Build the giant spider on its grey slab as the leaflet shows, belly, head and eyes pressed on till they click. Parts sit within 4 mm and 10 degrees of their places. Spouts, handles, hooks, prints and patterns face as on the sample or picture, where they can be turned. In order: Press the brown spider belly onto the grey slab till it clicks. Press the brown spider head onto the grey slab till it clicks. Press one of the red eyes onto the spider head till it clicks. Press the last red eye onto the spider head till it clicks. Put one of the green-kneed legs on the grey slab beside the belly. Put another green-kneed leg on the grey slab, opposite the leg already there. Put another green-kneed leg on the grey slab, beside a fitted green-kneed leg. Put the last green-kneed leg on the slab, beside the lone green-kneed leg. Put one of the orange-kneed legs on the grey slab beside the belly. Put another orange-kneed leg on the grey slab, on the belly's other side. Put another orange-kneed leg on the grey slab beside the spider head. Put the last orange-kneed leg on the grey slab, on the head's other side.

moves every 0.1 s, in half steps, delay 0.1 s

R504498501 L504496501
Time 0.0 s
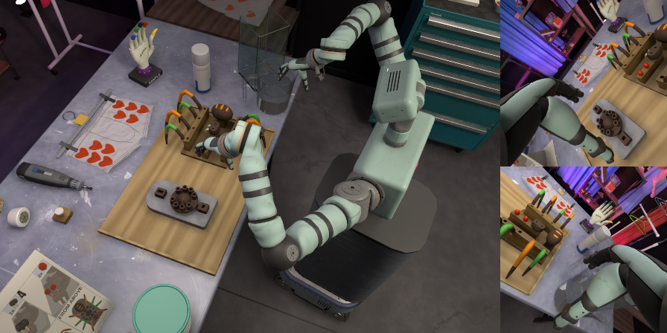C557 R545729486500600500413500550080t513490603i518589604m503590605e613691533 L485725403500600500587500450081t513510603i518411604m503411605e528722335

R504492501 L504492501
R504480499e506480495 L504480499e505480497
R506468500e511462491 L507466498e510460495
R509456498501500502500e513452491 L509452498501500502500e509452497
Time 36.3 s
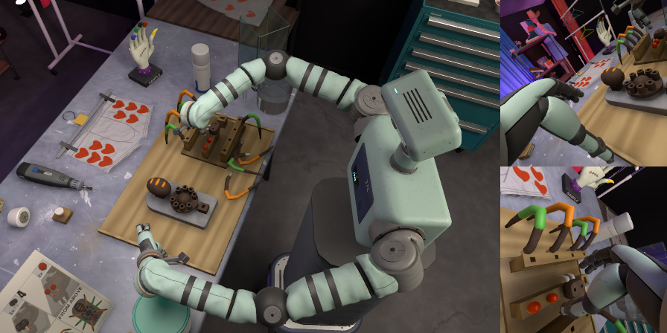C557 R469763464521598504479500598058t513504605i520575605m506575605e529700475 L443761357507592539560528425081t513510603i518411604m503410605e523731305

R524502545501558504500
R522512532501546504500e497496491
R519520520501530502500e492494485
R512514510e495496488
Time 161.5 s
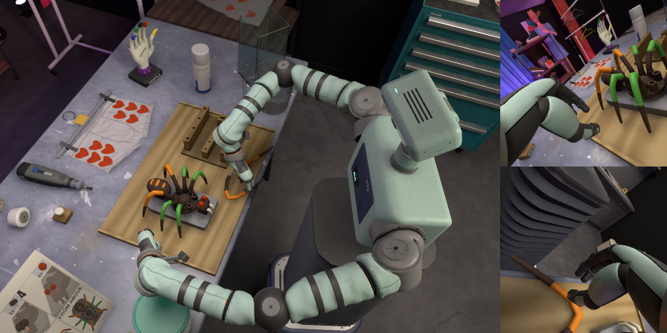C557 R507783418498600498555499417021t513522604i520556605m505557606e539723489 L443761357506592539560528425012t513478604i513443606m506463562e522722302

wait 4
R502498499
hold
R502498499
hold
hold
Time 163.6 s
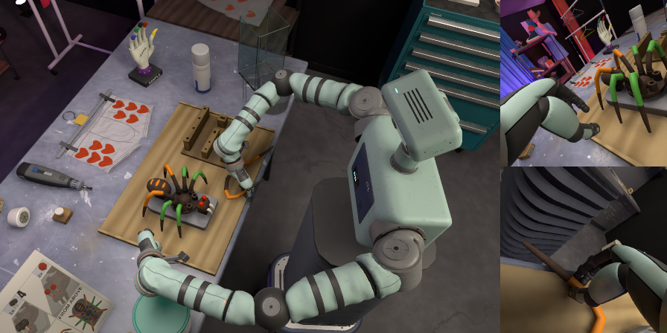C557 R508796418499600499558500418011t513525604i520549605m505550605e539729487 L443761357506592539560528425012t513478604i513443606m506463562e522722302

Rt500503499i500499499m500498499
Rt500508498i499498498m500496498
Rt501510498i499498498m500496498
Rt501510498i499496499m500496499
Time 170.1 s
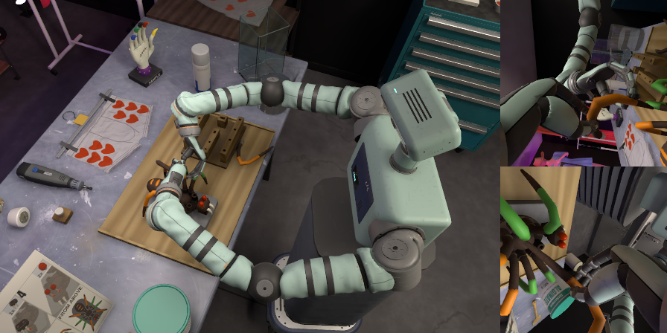C557 R461748405453547425587539470008t513527604i520548606m505547605e528724470 L453732398460568562456545423004t513473604i513450605m506463562e519725317

Lt501495498i501505498m500500499
Lm500500497
Lt501492498i501508498
Lm500500497
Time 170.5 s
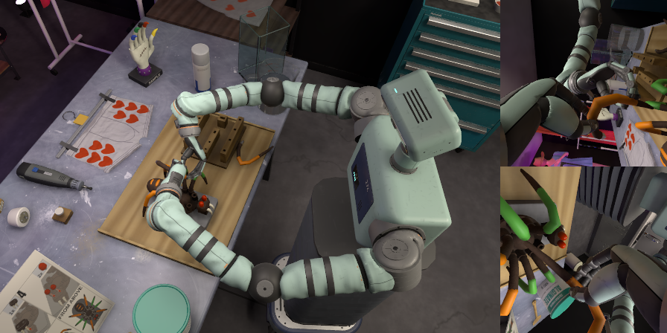C557 R461748404453547425587538470008t513527604i520548606m505547605e528724470 L453732398460568562456545423003t513472604i513451605m506463561e519725317

Li501508498m500500497
Lt500492498
Lm500500497
L503496497
Lt501492498m500500498
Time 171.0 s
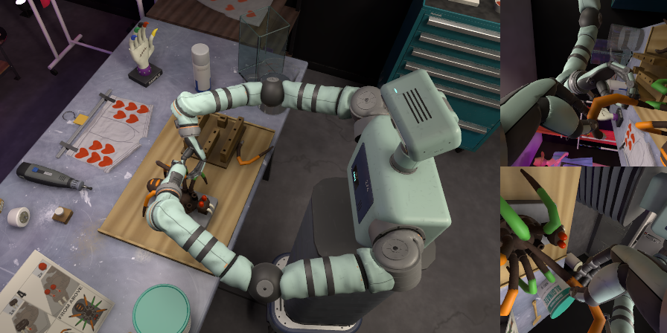C557 R461748405453547425587538470008t513527604i520548606m505547605e528724470 L453732398460568562456545423003t513472604i513452606m506463556e519725317

hold
hold
Rt500505499i500498499m500497499
Rt499500500i500499500m500499500
Rt500499500i500501500m500501500
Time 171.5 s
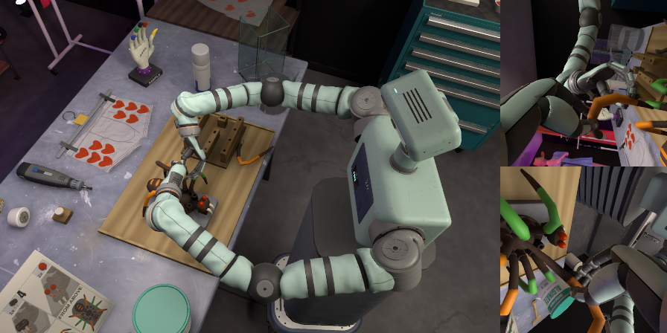C557 R461748404453547425587538470008t513527604i520548606m505548605e528724470 L453732398460568562456545423003t513472605i513452606m506463555e519725317

Rt500499500i500502500m500502500
Rt500498500i500503500m500503500
Rt500498500i500503500m500503500
Rt500492500i500511500m500509500
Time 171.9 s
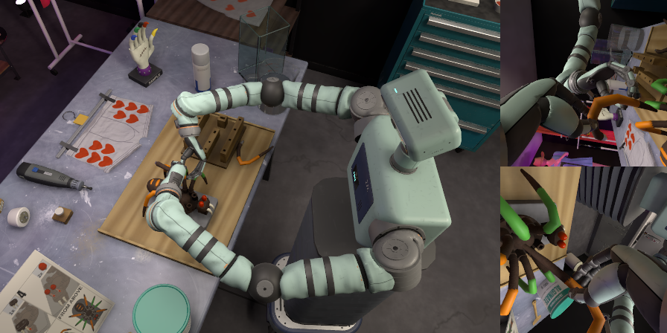C557 R461748405453547425587539470012t513525605i520549606m505549605e528724470 L453732398460568562456545422003t513472605i513452606m506463555e519725317

Rt500490500i500513499m500512500
Rt500493499
Rt500497500
Rm500502500
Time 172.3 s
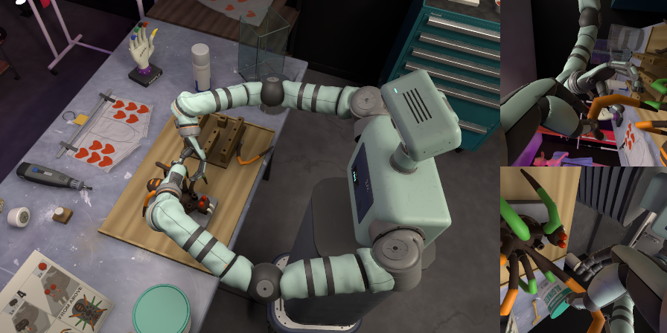C557 R461748405453547425587539470033t512516604i520562605m505561605e528724470 L453732398460568562456545422003t513472605i513452606m506463555e519725317

hold
hold
hold
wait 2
R511490512
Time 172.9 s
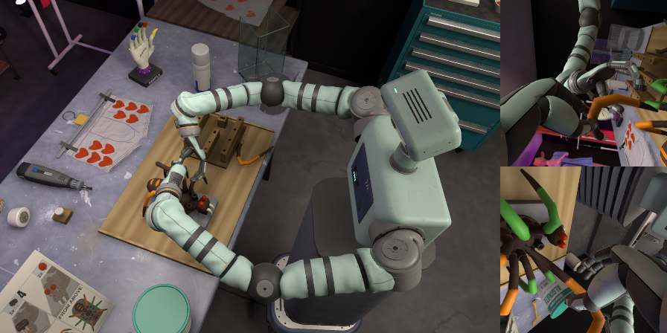C557 R461748405453547425587539470035t512515605i520564605m505563605e528724470 L453732398460568562456545422003t513472605i513452606m506463555e519725317

R524478532502504499500
R524476545509516497500
R514488542521534492500
R505500533529546486500
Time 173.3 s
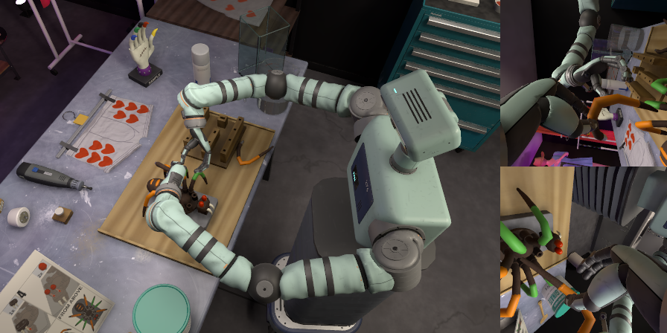C557 R464745412447552433585539464035t512515605i520564605m505563605e531723478 L453732398460568562456545423003t513472605i513452606m506463555e519725317

R496506522529550481500e500462513
R489510515524552476500e494458500
R489510515521552473500e490466491
R489510515517552472500e486470483
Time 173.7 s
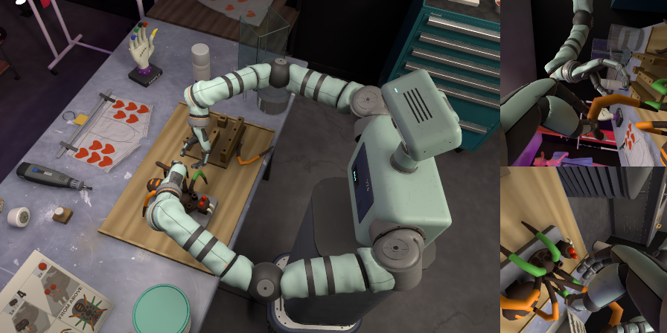C557 R462748419438572468572536440035t512515605i520564605m505563605e533716483 L453732398460568562456545422003t513472605i513452606m506463555e519725317

R488510517514552469500e484474476
R488508517510550467500
R489508515505550468500
R488510517499552468500
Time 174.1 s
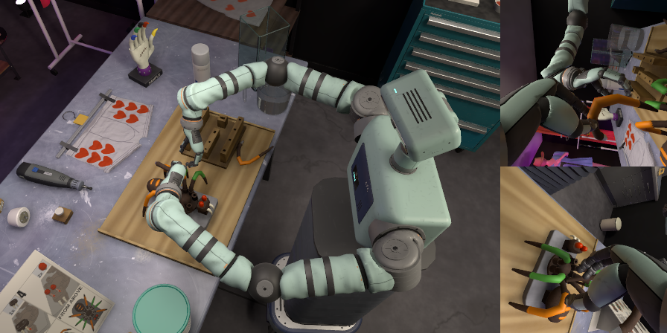C557 R460751423448586495555529421035t512515605i520564605m505563605e530710479 L453732398460568562456545422003t513472605i513452606m506463555e519725317

R487510517495552469500
R488510519493552469500
R488508519490552470500
R487510521487554473500
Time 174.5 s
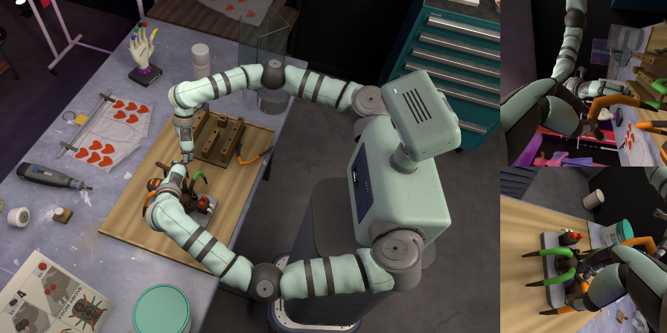C557 R457754428476597509520514403035t512515605i520564605m505563605e527709474 L453732398460568562456545422003t513472605i513452606m506463555e519725317

R490510520482554476500
R489510522479552479500
R489510522479552481500
R491510522478554483500
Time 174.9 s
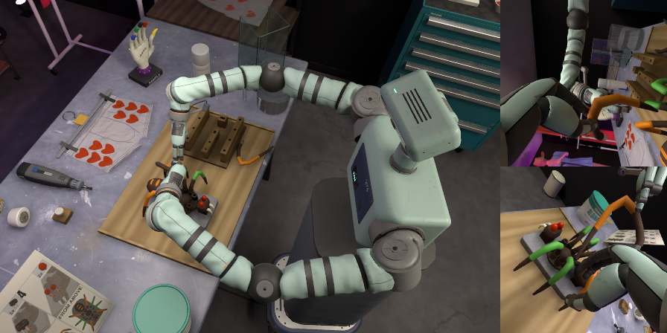C557 R454757432496600503485502401035t512515605i520564605m505563605e527711473 L453732398460568562456545422003t513472605i513452606m506463555e519725317

R493510523475554486500
R494510521476546489500
R498506514481536492500
R500502506489522497500
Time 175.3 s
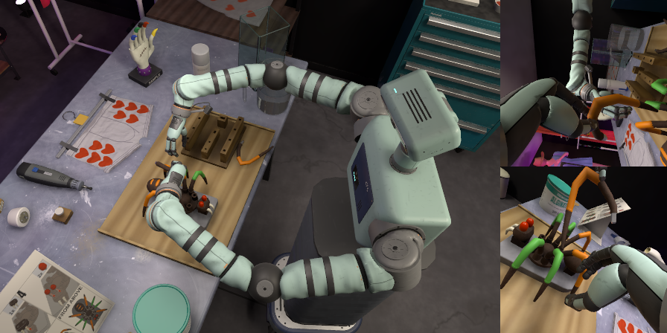C557 R452760437506598482445489417035t512515605i520564605m505563605e531715480 L453732398460568562456545422003t513472605i513452606m506463555e519725317

R501498502496510501500
hold
hold
hold
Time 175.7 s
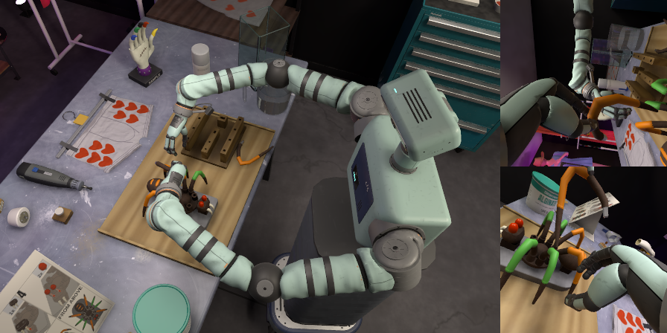C557 R452761438505597478439486422035t512515605i520564605m505563605e533716483 L453732398460568562456545422003t513472605i513452606m506463555e519725317

hold
hold
R505496497
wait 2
L505468497
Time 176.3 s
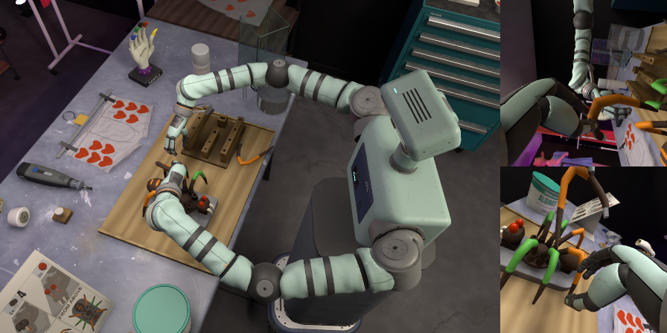C557 R452761438505598478439486422035t512515605i520564605m505563605e533716483 L453732398460568562456545422003t513472605i513452606m506463555e519725317

L504440499498498499500
L513432504491488489500e493446488
L524438509482476478500
L531466514476470470500
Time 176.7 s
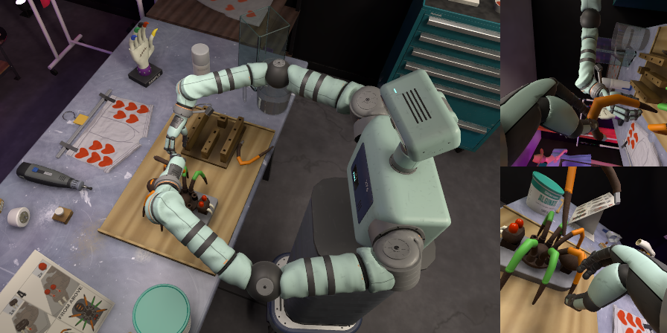C557 R452761438505598479439486422035t512515605i520564605m505563605e533716483 L454723399460571558460544419002t513472605i513452606m506463555e518718315

L533498516473466465500
L532516518474466461500
L532528518475468459500
L532542518473472456500
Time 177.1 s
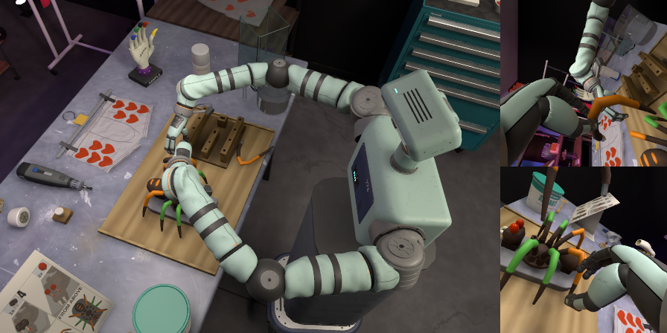C557 R452761438505598479439486422035t512515605i520564605m505563605e533716483 L461721402470589533493533406002t513472605i513452606m506463555e518705313

L531554516476472455500
L527566514479476460500
L524578511483482466500
L519584506489488474500e498530529
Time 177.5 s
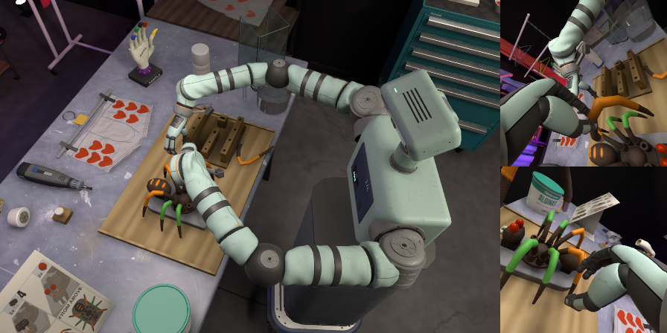C557 R452761438505598478439486422035t512515605i520564605m505563605e533716483 L467735405497599512521513403003t513472605i513452606m506463555e517701320

L514584502495492482500e498536520
L510572501497496491500
L506554500
L505530497500500500500
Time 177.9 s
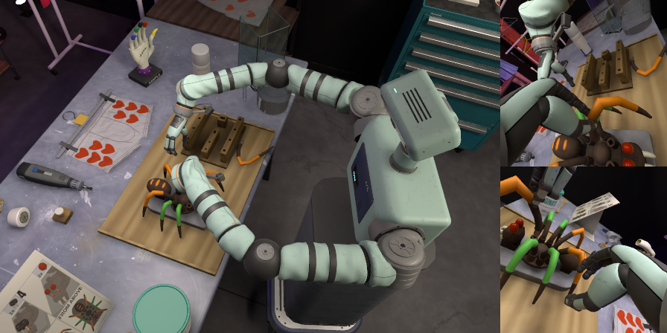C557 R452761438505598478439486422035t512515605i520564605m505563605e533716483 L471753407512599507528503404003t513472605i513452606m506463555e517708324

hold
hold
hold
hold
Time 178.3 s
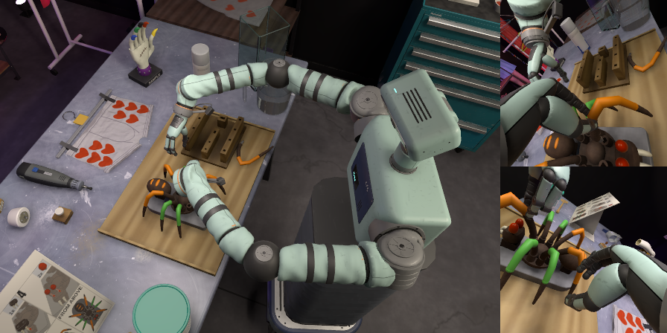C557 R452761438505598478439486422035t512515605i520564605m505563605e533716483 L471758407512599507528503404002t513472605i513452606m506463555e517710325

L501500498500500494500
L501506498501500490500t501493498i501509497
L502506499500500492500
L503502497
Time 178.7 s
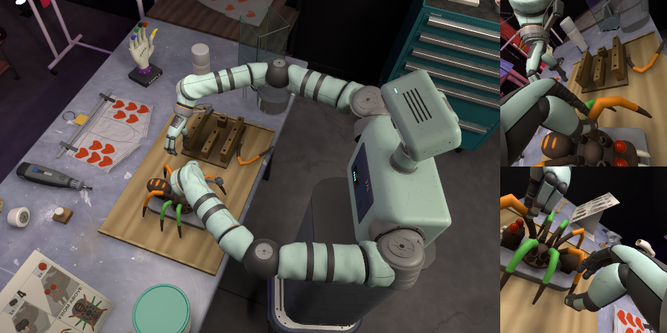C557 R452761438505598478439486422035t512515605i520564605m505563605e533716483 L471758407516599507528502404003t513472605i513452606m506463555e517711326

L503506497
L505510497
hold
L503500497
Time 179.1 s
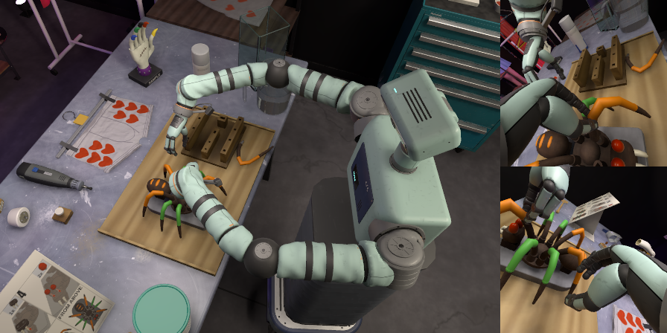C557 R452761438505598478439486422035t512515605i520564605m505563605e533716483 L471761407517598507528501404003t513472605i513452606m506463555e517713327

hold
hold
L501500498t501490497i502511496
L501502498t502482494i503518492
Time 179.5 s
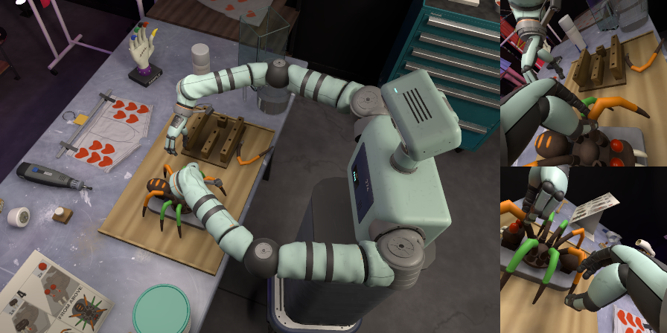C557 R452761438505598478439486422035t512515605i520564605m505563605e533716483 L471761407517598507528501404003t513472605i513452606m506463555e517713327

L501506498t503474489i505525487
L501510496m500500499
L501516496i502526486
L501520498i504525486m500499499
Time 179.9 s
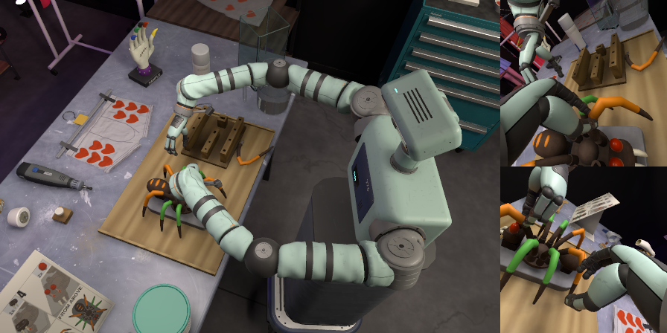C557 R452760438505598478439486422035t512515605i520564605m505563605e533716483 L471763407517598507528501404000t513471604i514453606m506463554e517714328

L501516498i505525487m500499499
L501512496
hold
hold
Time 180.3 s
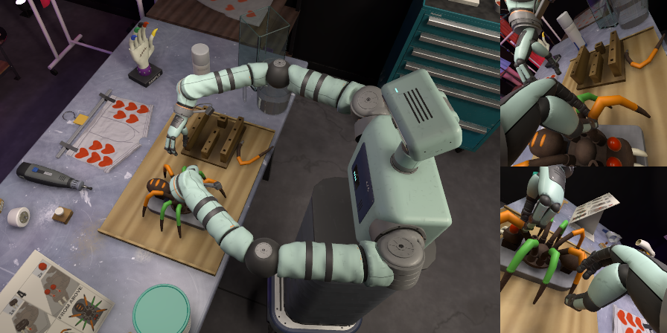C557 R452760438505598478439486422035t512515605i520564605m505563605e533716483 L471765407517598507528502404001t514471605i513453605m506462553e518716329

hold
hold
Re497488497
Re495472496
Re492466493
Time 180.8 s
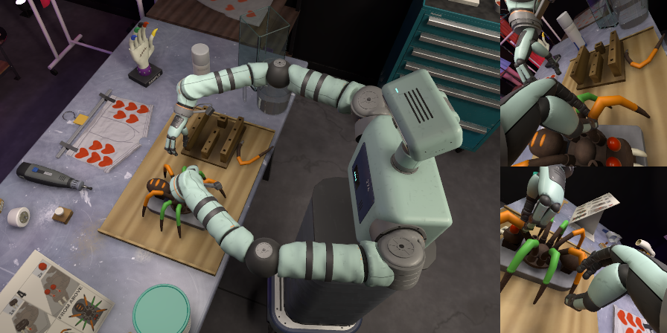C557 R452761438505598478439486422035t512515605i520564605m505563605e533715482 L471765407517598507528502404001t514471605i513453605m506462553e518716329

Re492466491
Re492472491
hold
Re495494494
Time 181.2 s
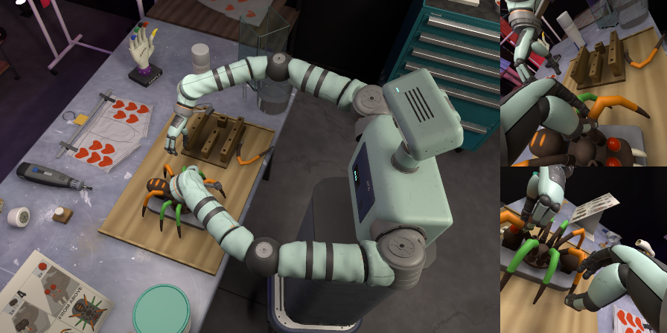C557 R452760438505598478439486422035t512515605i520564605m505563605e532707482 L471765407517598507528502404001t513471605i513453605m506462553e518716329

hold
hold
hold
R501472502 L503504497t502478491i504521490
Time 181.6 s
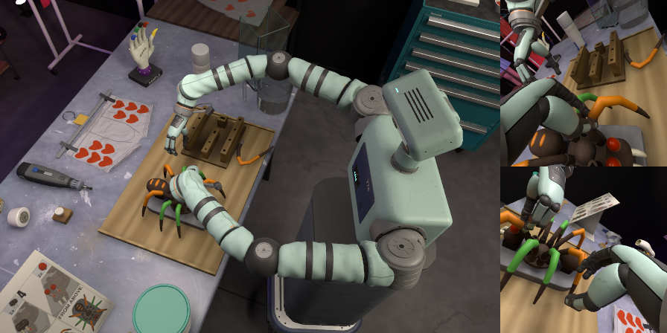C557 R452760438505598478439486422035t512515605i520564605m505563605e532706481 L470765407517598507528502404001t513471605i513453605m506462553e518716329

R506452508500496500500t500504500i500498500m500498500e504494507 L503502497499500502500t501491497i502509497
R537470515504478501500t500506500i500496500m500496500e517516526 Lt500501500i500499500
R571498519508460502500t500506500i500496500m500496500e528528540 Lt500501500
R592520521509450505500i500496500m500496500e536540546 Lt500502500i499499500
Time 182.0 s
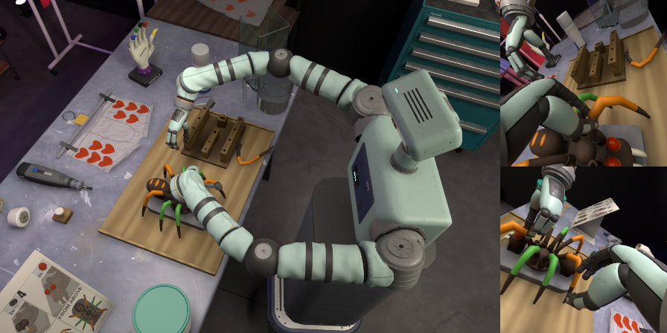C557 R455755440506598480445487418031t512518605i520562605m505561605e534706485 L470765407517598507528502404003t514472605i514452606m506462553e518716328

R599536519509446505500i499500500m500499500e536550540 L504496499t500502500i500499500
R601544518507444504500t501506499i499498500m500498500 L499470496t500504500i499496500
R603542519507444506500t500501499i500501500m501500500 L495440490501496498500t499506499i499492499m500499503
R604544517507444506500t500504499i500498500m500498500 L492422479498486493500t499503500i499494500m500501505
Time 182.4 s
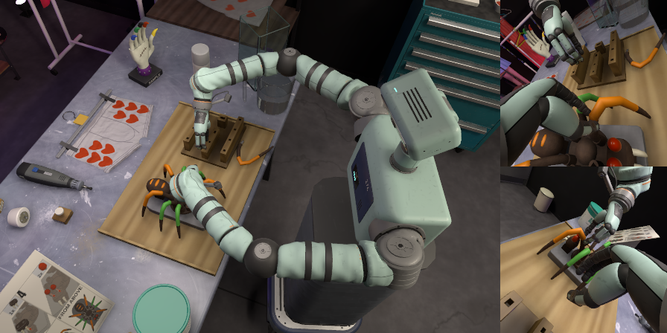C557 R473761445508599489476491403024t513522605i520559605m505558605e543715495 L470765407517598506528501404007t513475605i513450606m506462553e517714328

R604544517507444506500t500497500m500499500 L489410467495474488500m500503505
R604544517506444508500 L488418457496460480500i500499500m499501505e502436473
R604544517504446507500 L490432449495452474500m499499503e504442468
R604544517502446507500 L494444444498448472500m500499503
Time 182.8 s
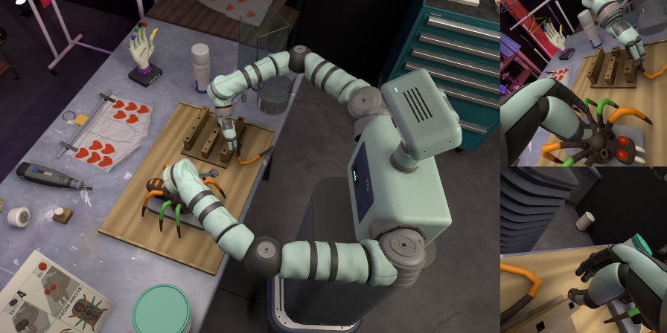C557 R495771450504600496519496402021t513524604i520558605m505557605e553718503 L468748402523597507542497410013t513478605i512443606m506464558e517702323

R597544517502448507500e537504522 L494450444500448471500m500500502
R570544511501462504500 L495450442505450470500
R540540506499478502500 L495450442508450473500
R519524499 L495452440510448474500m500500501
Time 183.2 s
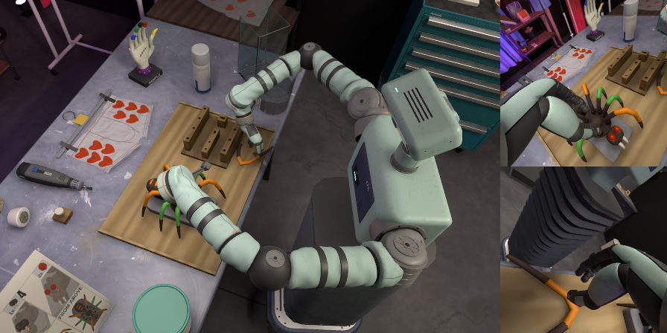C557 R515781454498600499554500416022t513522604i520557605m505557605e561720509 L466736391538590519572484433013t513478605i513443605m505463561e519693313

L495450440514448475500
L496450438520450477500
L500450439521452479500
R502496499502500501500 L502458451517462486500e529474452
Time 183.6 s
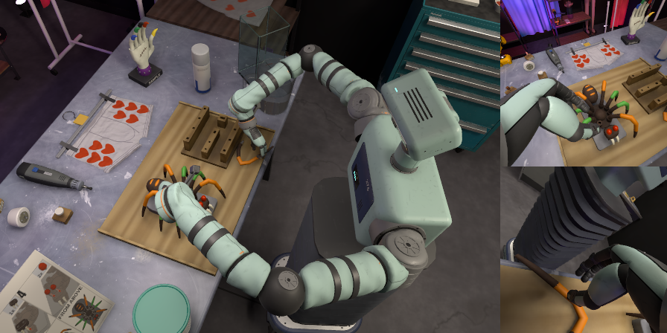C557 R518786455498600498559500419022t513522604i520557605m505557605e562721509 L465725379542579544589473463013t513478605i513443605m505463562e524686299

L502470465513474491500
L501484484507486496500
L501494496
hold
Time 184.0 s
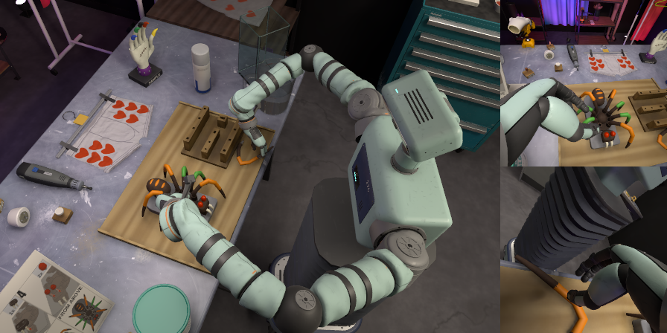C557 R518786455498600499559501419022t513522604i520557605m505557605e562721509 L464717370535568564593467484013t513478605i513443605m505463562e529682291

hold
hold
L505496497500500500500
R503506497
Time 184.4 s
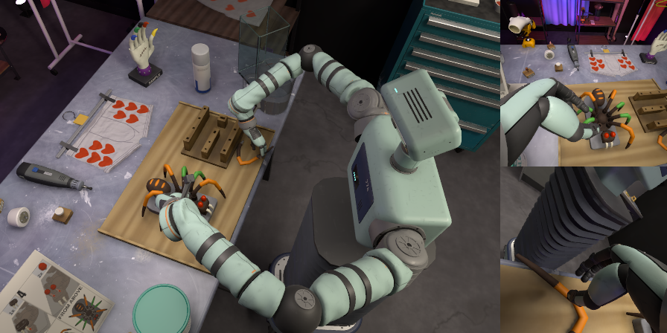C557 R518786455498600499559501419022t513522604i520557605m505557605e562721509 L464717370535568564593467484013t513478605i513443605m505463562e529682291

R502520499 L502498499
R502528501
R501530498
R501526498t500504500i500496500m500496500
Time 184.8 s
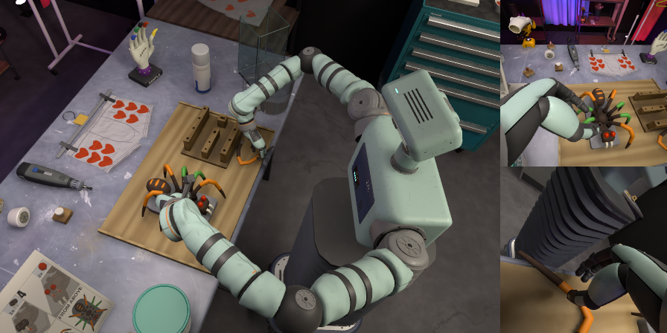C557 R518790455498600499559501419022t513522604i520557605m505557605e562724508 L464717370535568564593467484013t513478605i513443605m505463562e529682291

R502522499
R502516499i500496500m500495500
R502506499t500503500i500496500m500495500
Rt500503500i500496500m500495500
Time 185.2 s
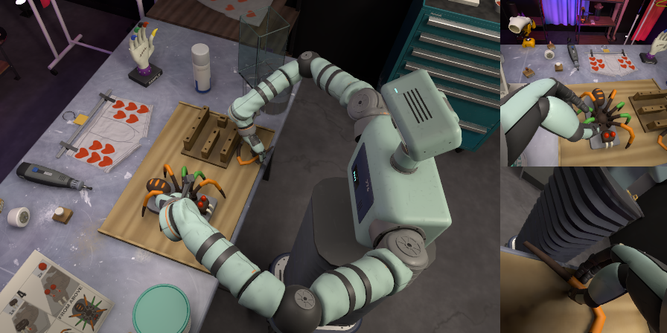C557 R518795455498600499559500419016t513525604i520554605m505553605e561727507 L464717370535568564593467484013t513478605i513443605m505463562e529682291

Rt500503500i500496500m500495500
Rt500499500i500495500m500501500
Ri500495500m500501500
Ri500494500
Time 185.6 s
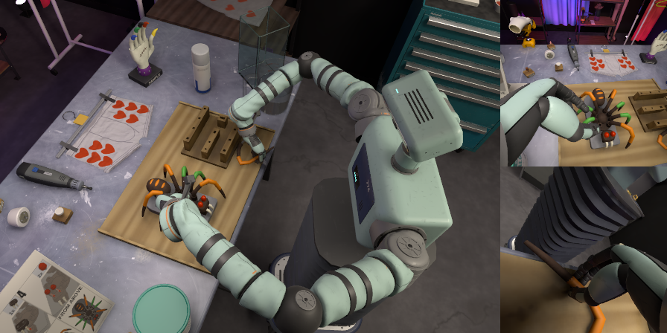C557 R518796455498600499559500419012t513526604i520551606m505549606e561727507 L464717370535568564593467484013t513478605i513443605m505463562e529682291

Ri500492499
Rm500499500
Rt500505499i499495498m500497499
Rt500508498i498495497m500496498
